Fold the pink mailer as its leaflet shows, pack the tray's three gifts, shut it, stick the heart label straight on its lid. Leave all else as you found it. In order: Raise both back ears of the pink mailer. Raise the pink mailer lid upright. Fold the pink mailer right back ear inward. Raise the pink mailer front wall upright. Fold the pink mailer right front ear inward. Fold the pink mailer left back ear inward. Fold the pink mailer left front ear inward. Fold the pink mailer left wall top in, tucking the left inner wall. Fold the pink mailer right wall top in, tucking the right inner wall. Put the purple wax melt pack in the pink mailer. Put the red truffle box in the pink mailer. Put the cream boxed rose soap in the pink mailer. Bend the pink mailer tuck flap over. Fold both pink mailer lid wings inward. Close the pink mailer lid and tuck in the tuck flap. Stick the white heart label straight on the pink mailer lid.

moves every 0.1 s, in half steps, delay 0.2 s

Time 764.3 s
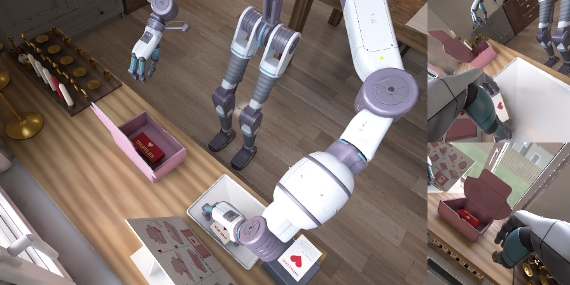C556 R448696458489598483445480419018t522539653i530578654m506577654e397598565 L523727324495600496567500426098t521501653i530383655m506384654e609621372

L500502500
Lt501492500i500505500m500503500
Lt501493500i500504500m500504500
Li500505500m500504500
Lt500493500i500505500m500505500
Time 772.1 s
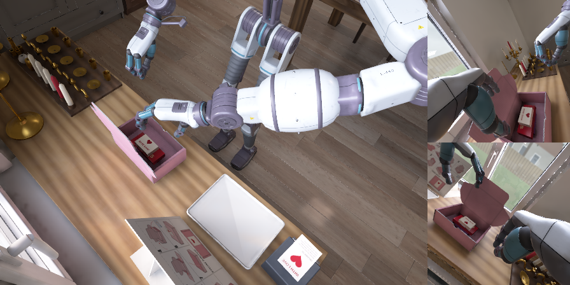C556 R446687451489598484444481419000t521550652i530566654m506563654e396592562 L471676383463593508592538493084t521494654i530390655m506390654e619595368

R490470459502502499500t503521492i499486495m501494497 L509488497504480511500e545570527
R488468453504502499500t503525490i499483493m501492496 L504494486503478514500e540574531
R487468450506502498500t502516493i499489495m500495497 L503506478501478515500e534576533
R486470448503502497500t501508497i499494498m500498499 L500508477501478515500e531576534
R489468444503502497500t500500499i499500499m500501500 L503508472501476515500e529578536
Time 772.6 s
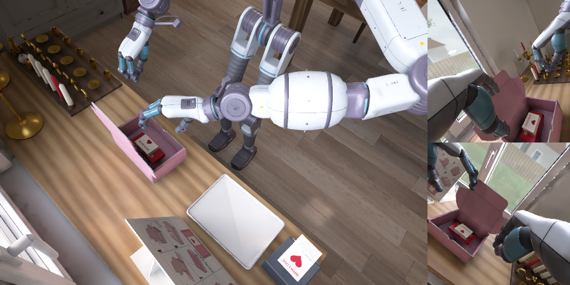C556 R443680441491599487443484420000t521554651i531564654m506562653e396587553 L473673383455589504589545507084t521494654i530390655m506390654e631610374

R492464439505504496500t500496501i500502501m500502501 L505506465500474517500e528578539
R494460434505504496500t500497500 L508508455498472518500e528578543
R492460429505504496500 L510508448496470518500e523580547
R481454415507504496500t500500499i499499500 L510510437495464521500e518584553
R471450404507504496500t501512496i499492496m500496498 L509512429493460523500e511590556
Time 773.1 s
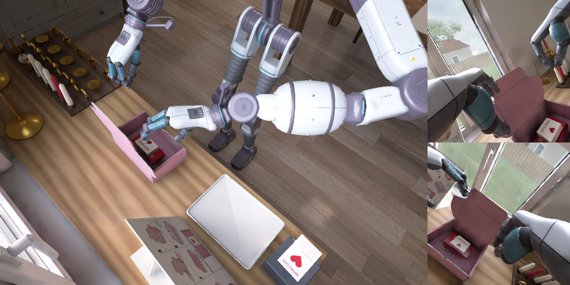C556 R441671425494599492440490421000t521550651i531567655m506563654e396580541 L474675373442581492577557528084t521494654i530390655m506390654e638628383

R464442396507504496500t503522491i499485493m501493496 L507512417491458524500e498600562
R462446395507504496500t503524490i499484492m501492496 L504514412491460522500e484606565
R462448397504504494500t502516494i499489496m501495498 L492510422491472516500e469582546
R464460409505502496500t501508497i498494498m500497499 L479508439494484508500e464550523
R473488433t500500499i498499500m499500500 L479502465e471524508
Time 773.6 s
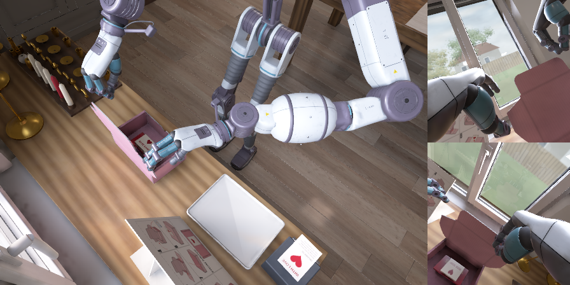C556 R432657399499600499437498423000t521555650i533564653m506562653e401570523 L475676352435568467553572546084t521494654i530390655m506390654e639650396

R483514457500502500500t499495501i499502500m499501500 L490502489498498501500e486510503
R492524484i499502500 Le498504501
Rt500497501
hold
Rt501509497i500493498m501497499
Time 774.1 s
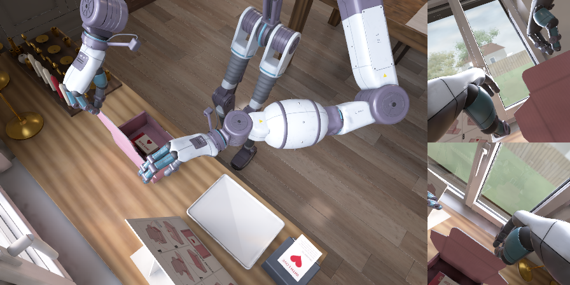C556 R427657386500600501436501423000t520551651i531566654m505563654e405569511 L473677346435566464549574546084t521494654i530390655m506390654e634657399

Rt503520493i499486495m501494497
Rt503525490i499483493m501492496
Rt502517493i499489495m500495497 L499502498
Rt501508497i498495498m500497499
Rt500500499i498500500m500499500
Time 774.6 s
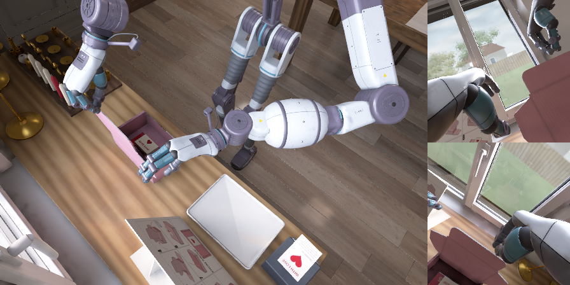C556 R427657387500600500436500423000t521555650i533563654m506562653e405569511 L473677346435566463549574546084t521494654i530390655m506390654e634657399

Rt500495501i499503501m500502501
hold
Rt500497501
Lt501501500i500499500
Rt500500501i499500500 Lt501505500i500494501m500497500
Ri499499500m500499500 Lt500511500i500489501m500490501
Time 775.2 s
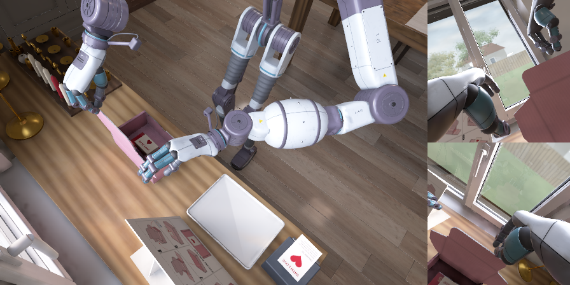C556 R427657387500600500436500424000t520550651i531567655m505564654e405569511 L473677346435566463549574546085t521495654i530390655m506390654e634657399

Lt500516499i500484499m500484501
Rt501501500 Lt500514498i500490499m500484500
Li500492498m500489499
Rt501502500i500499500 Lt500504499i500497499
Ri499499499
Rt501502500i499498499
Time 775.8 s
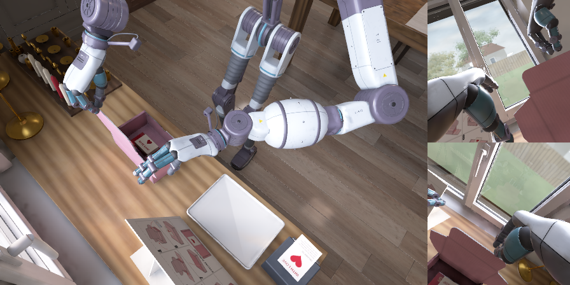C556 R427657387500600500436500424000t520550652i531566655m505563654e405569511 L473677346435566463549574546119t521512652i530372654m506372655e634657399

Rt502507498i499495498m501498499
Rt501502500i500498500m500500499
R500502500t501501500
R501506502
R501510502i500498499
R501510502
R500510500
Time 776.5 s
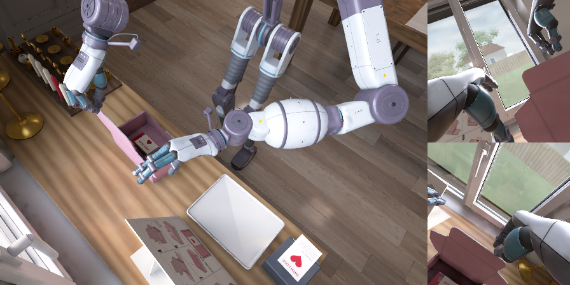C556 R428657387500600500436500424000t521551653i530566655m505563654e405569511 L473677346435566463549574546119t521514652i530370654m506370654e634657399

R500508500
R500510500
R500508500
R500510500
R500510500
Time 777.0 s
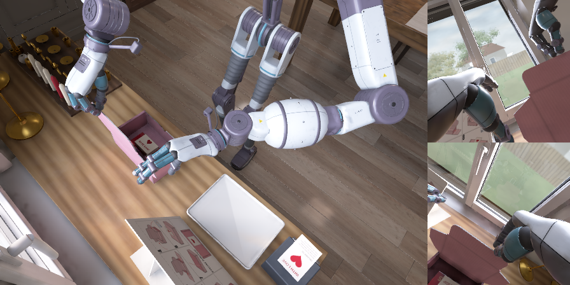C556 R428660387500600500436500424000t521551653i530566655m505563653e405571511 L473677346435566463549574546119t521514652i530370654m506370654e634657399

R500512500t501506498i499496498m501498500
R500498500t503516494i499489495m501495498
Rt504525489i499482492m501492496
R500498500m500492496
Rt504523489
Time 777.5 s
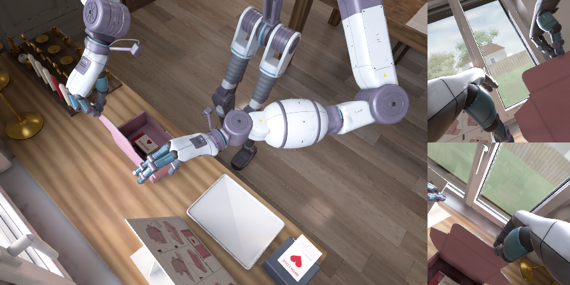C556 R428661387500600500436500424000t521553652i530566654m506563654e405572511 L473677346435566463549574546119t521514652i530370654m506370654e634657399

Rt503521490i499485493m501492497
Rt503519490i499486493m501495497
R503502501t502512494i500491496m500497498
R504508505t501505497i500496498m499500499
R507510508t500498500i500501501m500502501
